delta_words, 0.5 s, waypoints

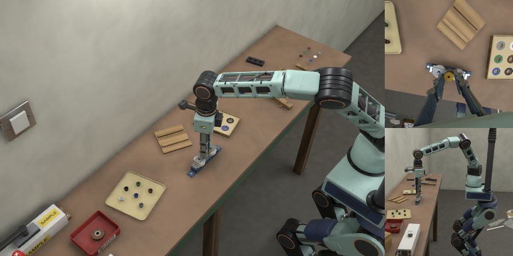R 39 1113 942, 0 100 0, 22 0 98, 28. Base. Camera 1186, 0 73 68, 100 0 0

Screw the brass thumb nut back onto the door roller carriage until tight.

R away 1 ccw 59 open 11 B500500500
